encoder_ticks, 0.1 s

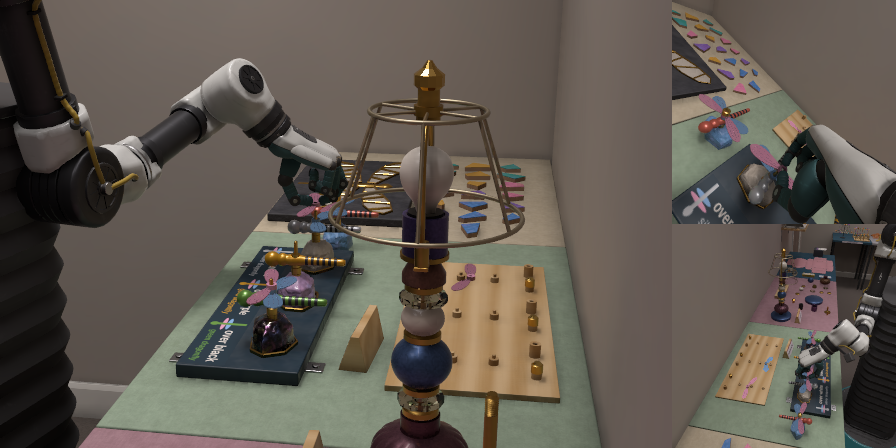R joints 8 2 95 -31 -77 57, 467 -332 109, 8 -3 -100, 56 -83 7, 2, tips 18 34 106, 18 57 109, 7 45 63, -10 43 56, -22 42 51. Torso joints 418. Base. Camera -776 -941 526, 86 40 -30, 42 -91 0
2139,2070,3128,1697,1171,2696,2,18,34,106,18,57,109,7,45,63,-10,43,56,-22,42,51,418,0,0,2048

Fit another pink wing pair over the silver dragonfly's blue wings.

2134,2072,3120,1702,1185,2701,0,17,38,104,20,51,105,7,45,63,-11,44,56,-22,42,50,418,0,0,2048
